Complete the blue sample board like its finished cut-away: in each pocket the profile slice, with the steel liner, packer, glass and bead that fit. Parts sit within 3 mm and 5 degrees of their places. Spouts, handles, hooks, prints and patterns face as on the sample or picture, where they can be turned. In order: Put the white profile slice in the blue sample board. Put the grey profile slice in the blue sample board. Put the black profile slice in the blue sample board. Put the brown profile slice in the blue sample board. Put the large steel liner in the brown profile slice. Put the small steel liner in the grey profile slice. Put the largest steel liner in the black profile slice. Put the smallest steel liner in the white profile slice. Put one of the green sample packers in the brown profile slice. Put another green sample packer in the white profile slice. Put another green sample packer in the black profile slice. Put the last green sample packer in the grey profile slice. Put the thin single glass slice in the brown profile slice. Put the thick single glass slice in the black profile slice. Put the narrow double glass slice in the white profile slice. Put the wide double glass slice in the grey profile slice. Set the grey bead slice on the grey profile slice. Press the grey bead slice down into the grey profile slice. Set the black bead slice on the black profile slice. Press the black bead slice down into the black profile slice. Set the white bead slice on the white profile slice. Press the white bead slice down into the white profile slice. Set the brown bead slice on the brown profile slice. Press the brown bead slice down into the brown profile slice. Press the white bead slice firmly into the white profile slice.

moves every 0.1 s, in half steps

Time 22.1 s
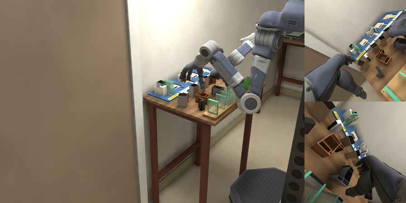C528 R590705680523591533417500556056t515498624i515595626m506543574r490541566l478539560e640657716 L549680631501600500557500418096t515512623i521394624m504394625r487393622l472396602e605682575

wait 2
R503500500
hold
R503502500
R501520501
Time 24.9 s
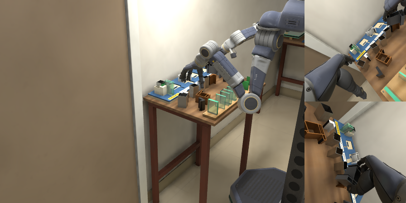C528 R585690711498593537400497502041t515509624i516587626m506544564r490541557l479541552e664646747 L549680631501600500557500418096t515512623i521394624m504394625r487393622l472396602e605682575

R492486593497462503500t502530495m500501498r499501499l500501499e592470549
R491492594499462501500e584466540
R491496594499462501500e571462531
R491500594497462503500e560458524
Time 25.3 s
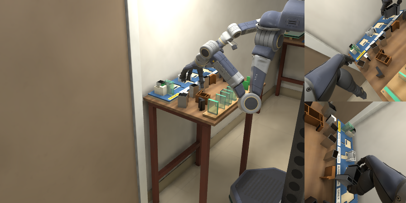C528 R583689731488593534403497474042t515509624i516587626m506545563r490542556l478541551e682638757 L549680631501600500557500418096t515512623i521394624m504394625r487393622l472396602e605682575

R491504592496462501500e542462516
R491506589497464503500e528472510
R490512584497466503500e511502501
R490518582499466501500
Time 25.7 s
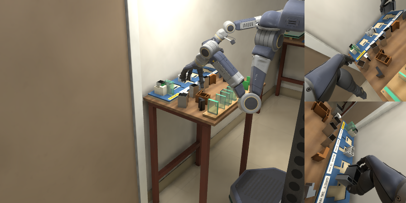C528 R580692751479594527413495451042t515509624i516587626m506545563r490542556l478541551e689633759 L549679631501600500557500418096t515512623i521394624m504394625r487393622l472396602e605682575

R492526577499464501500
R492538577497462500500
R494546565496464501500
R495548542499470501500
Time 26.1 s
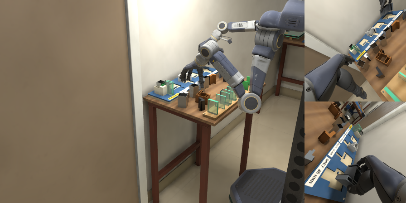C528 R578701766473595518429492430042t515509624i516587626m506545563r490542556l478541551e682643755 L549680631500600500557500418096t515512623i521394624m504394625r487393622l472396602e605682575

R499540523501480501500
R502526509501488501500
R503514503500494500500
hold
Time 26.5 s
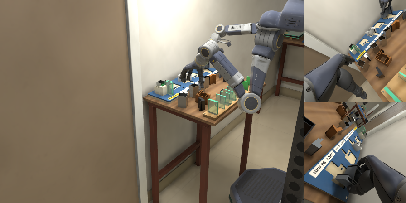C528 R578706768471594515435492424042t515509624i516587626m506545563r490542556l478541551e677647752 L549679631500600500557500418096t515512623i521394624m504394625r487393622l472396602e605682575

hold
hold
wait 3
Rt503530495r500501499
hold
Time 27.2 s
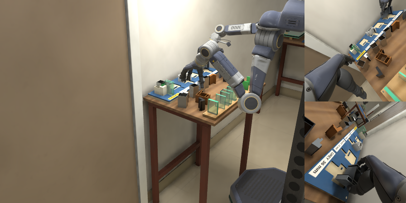C528 R578706768471594516435493425042t515509624i516587626m506545563r490542556l478541551e676647752 L549680631501600500557500418096t515512623i521394624m504394625r487393622l472396602e605682575

R503498497
hold
hold
hold
R503506500500498500500
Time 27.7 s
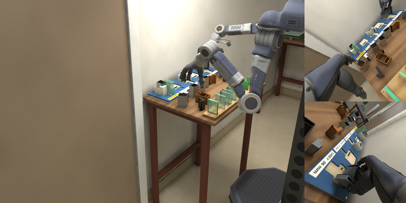C528 R578706768471594516435493424042t516509624i516587626m506545563r490543556l478541551e677647752 L549680631501600500557500418096t515512623i521394624m504394625r487393622l472396602e605682575

R504512499
R504514499
R503510500501500501500
R505506503
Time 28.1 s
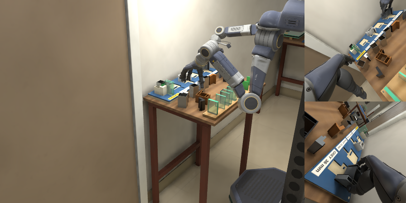C528 R578709768471594516436493424042t516509624i516587626m506545563r490543556l478541551e676648751 L549680631501600500557500418096t515512623i521394624m504394625r487393622l472396602e605682575

R507502505501500499500
R503500500506498495500e493486504
R499502496512498492500
R499502496510498496500
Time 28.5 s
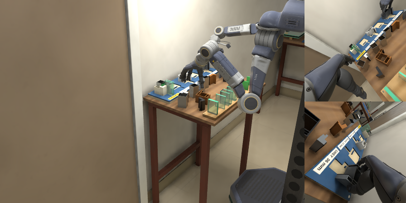C528 R578710768474594520436499423042t516509624i515587626m506545563r490543556l478541551e675646752 L549680631501600500557500418096t515512623i521394624m504394625r487393622l472396602e605682575

R499500499508500503500
R504502496511500512500
R509506492516500518500
R506506492
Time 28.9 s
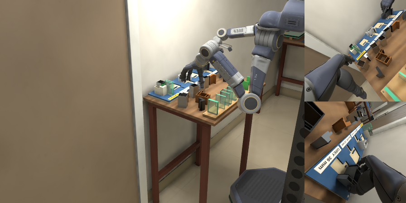C528 R578711768466590529436500423042t516509624i515587626m506545563r490543556l478541551e681649752 L549679631501600500557500418096t515512623i521394624m504394625r487393622l472396602e605682575

R502504496
R500502500497500500500
R501500499
hold
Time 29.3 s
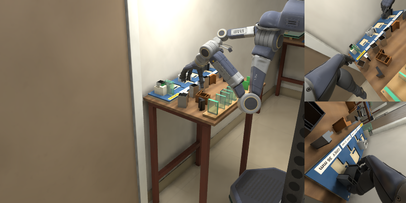C528 R578711768466590528436500423042t516509624i515587626m506545563r490543556l478541551e681650752 L549680631501600500557500418096t515512623i521394624m504394625r487393622l472396602e605682575

hold
Rt501522498i501477498
R501498499t500508500i500492500
Rt500499500i500501500
Rt500498500i500502500
Rt500497500i500503500
Rt500496500i500504500
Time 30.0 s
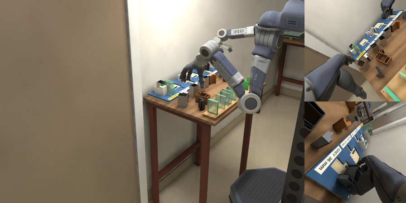C528 R578711768466590528436500423046t516506624i515590626m506545563r490543556l478541551e681650752 L549680631501600500557500418096t515512623i521394624m504394625r487393622l472396602e605682575

Rt500492500i500507500m500499505r500500503l500500503
Rt500494500i500504500m500498507r500499503l500499503
R501494499t499497500i500501500m500498508r500498507l501498506
R501474499i500498500m500500506r500499504l500499504
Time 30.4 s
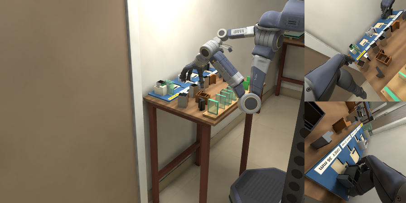C528 R578711768466590528436499423054t516499625i515595626m506543569r490541559l478540554e681650752 L549680631501600500557500418096t515512623i521394624m504394625r487393622l472396602e605682575

R506452495t500499500i500500499m500501504l500500503e511474515
R530450476501492499500t500499500i500501500m500501503r500500502l500500502e534474517
R556460452500484497500r500500502e557486513
R573476437499480499500r500500502e568498507
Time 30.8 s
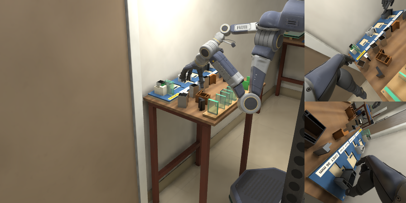C528 R584702762465590526441501419056t515498625i515596625m506543574r490541563l478540558e689645755 L549680631501600500557500418096t515512623i521394624m504394625r487393622l472396602e605682575

R579490432499478499500r500500502l501500501e571504501
R582498429497476497500e568510495
R582502429497476497500e564512491
R579506429497476497500r500499501l500499501e562510488
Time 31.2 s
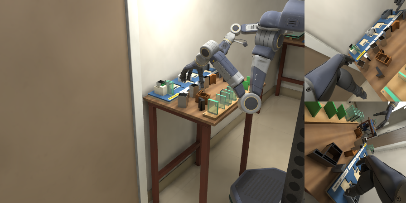C528 R601701747462591519455500411056t515498625i515595626m506543574r490541565l479540559e705647754 L549679631501600500557500418096t515512623i521394624m504394625r487393622l472396602e605682575

R576508432499478499500e557508486
R566512441499482499500
R549514456499484499500
R530514473499490499500
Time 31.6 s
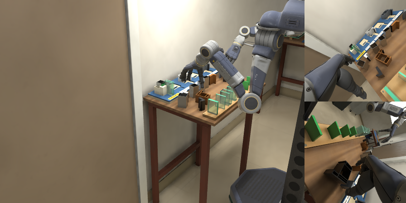C528 R615703735461591513468500405056t515498625i515595626m506543574r490540566l478539560e716649751 L549679631501600500557500418096t515512623i521394624m504394625r487393622l472396602e605682575

R516512485499494499500
hold
R503502497
hold
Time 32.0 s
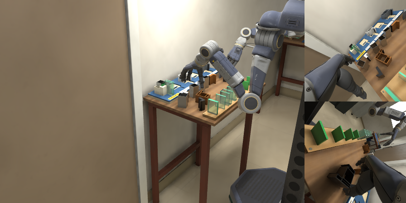C528 R617705733461591512471500404056t515498625i515595626m506543574r490540566l478539560e717650750 L549680631501600500557500418096t515512623i521394624m504394625r487393622l472396602e605682575

hold
hold
R499518499501500499500
R497536500
R499540499t500506501i500495501l501500499e492514494
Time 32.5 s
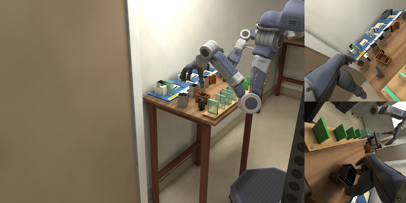C528 R616709733461591512471501404056t515498625i515595626m506543574r490540566l478539560e716652749 L549679631500600500557500418096t515512623i521394624m504394625r487393622l472396602e605682575

R501536499500502500500t500503500i500498500l501500500e496510496
R501524499t500504500i500497500
R501512499i500499499
Rt500503500i500497500
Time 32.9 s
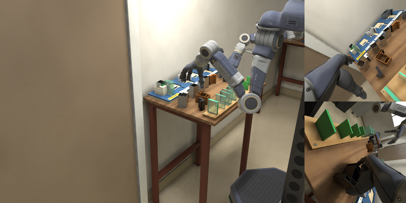C528 R616715733462591513470500405050t515503625i515592626m506543574r490540566l479539560e716654748 L549680631501600500557500418096t515512623i521394624m504394625r487393622l472396602e605682575

Rt500503500i500497500
Rt500503500i500495500
Rt500503500
Rt500503500i500501500
Rt500506500i500495500
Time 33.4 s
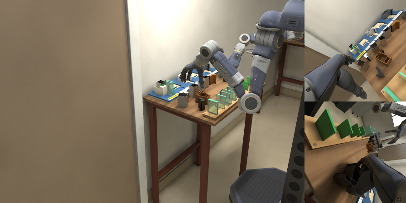C528 R616715733462591513470501405045t515506625i515589626m506543574r490540566l479539560e715654748 L549680631501600500557500418096t515512623i521394624m504394625r487393622l472396602e605682575

R503494500t501517499i501483499m500500497r500501498l500501498
R501474499t501526497i502471497r500500497l501500497
R501448499t501528497i502471497m500500497
R501422499t501530495i502469495m500500497r500500497l501500497
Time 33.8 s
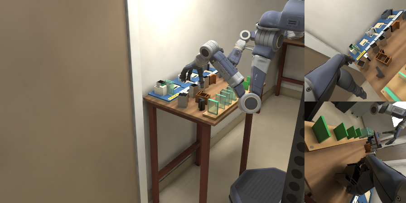C528 R616707733462591513470500405042t515507625i515586626m506543571r490540563l479539557e716652749 L549680631501600500557500418096t515512623i521394624m504394625r487393622l472396602e605682575

R497408500m500500497r500500497e496454522
R471426504499506499500m500500497l500500497e472460525
R441456512497510500500m500500497r500500497l500500498e443476524
R417482521496516498500e424488520
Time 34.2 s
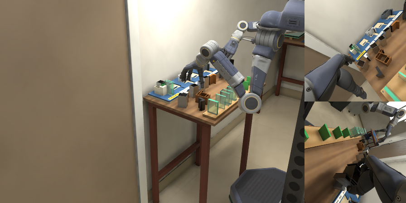C528 R607694735463592513465499406042t515507624i514586625m506544567r490540560l479539554e711644754 L549679631500600500557500418096t515512623i521394624m504394625r487393622l472396602e605682575

R404498524496518498500m500500497r500501497l500501498e413494514
R399506526497520500500e409496506
R401508527497520500500e408498499
R401510527497520500500m500501498r500501499l500501499e410500492
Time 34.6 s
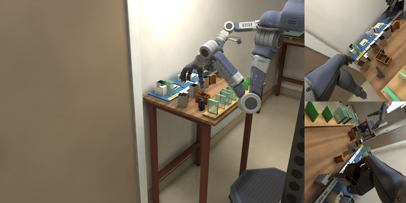C528 R585695741467593515452497412042t515507624i514586625m506544565r490541558l479540552e691643756 L549680631500600500557500418096t515512623i521394624m504394625r487393622l472396602e605682575

R402514526496520501500e407500486
R402520526496520501500e408502478
R407526525497520500500t501530496m500501499r499501499l500501499e408504469
R425530521499516501500e422508467
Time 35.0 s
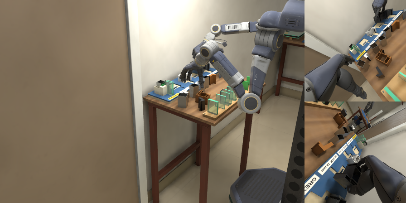C528 R564700747470594517440495420043t515507624i514586625m506545563r490542557l478541551e671643752 L549680631501600500557500418096t515512623i521394624m504394625r487393622l472396602e605682575

R450532516499512501500e444510470
R475528509499508501500
R491520502501506501500
R500510503
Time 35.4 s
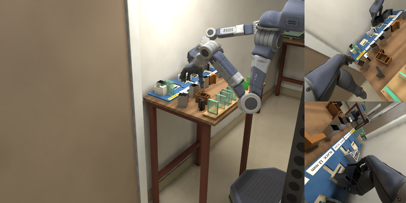C528 R559706748470594518435494424043t515507624i514586625m506545563r490542556l478542551e663645747 L549680631501600500557500418096t515512623i521394624m504394625r487393622l472396602e605682575

hold
hold
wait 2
R503508497499500499500
R506516497497498497500
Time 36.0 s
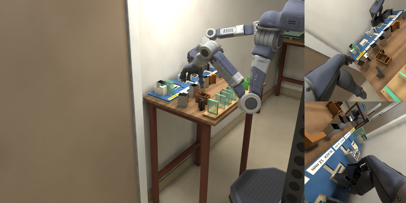C528 R559706749471594518435494424043t515507624i514586625m506545563r490542556l478542551e663645747 L549680631501600500557500418096t515512623i521394624m504394625r487393622l472396602e605682575

R504516499
R503510500
R504504502
R505500503
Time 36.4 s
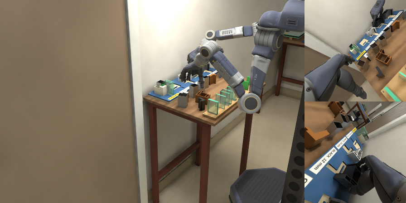C528 R559709749471594517436494423043t515507624i514586625m506545563r490542556l478542551e662647746 L549680631501600500557500418096t515512623i521394624m504394625r487393622l472396602e605682575

R504500502504500496500
R500502497510498491500
R499502499510498493500
R500502500507500502500
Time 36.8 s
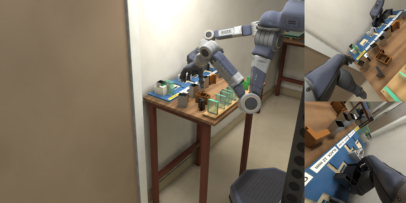C528 R559710749475594521437501423043t515507624i514586625m506545563r490542556l478542551e660645745 L549680630501600500557500418096t515512623i521394624m504394625r487393622l472396602e605682575

R503504497509500510500
R507506493513500515500t500530496r500501499
R507506496
R504504499
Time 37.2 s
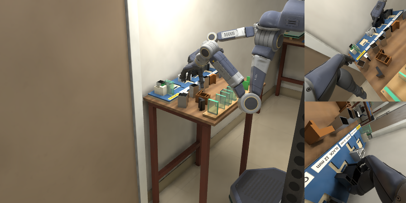C528 R559711748468591528436501423043t515507624i514586625m506545563r490543556l478542551e665648747 L549679631501600500557500418096t515512623i521394624m504394625r487393622l472396602e605682575

R501502499
hold
hold
hold
Rt500516499i502485499
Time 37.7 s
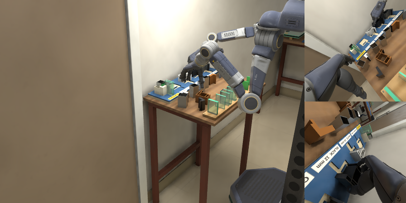C528 R559712748468591528436501423043t514507624i514586625m506545563r490543556l478542551e664648747 L549680631501600500557500418096t515512623i521394624m504394625r487393622l472396602e605682575

R503498500500502500500t500499500i500499500
Rt500498500i500501500
R503498500500500500500t500497500i500502500
Rt500497500i500503500
Rt500494500i500506500m500499503r500499502l500499501
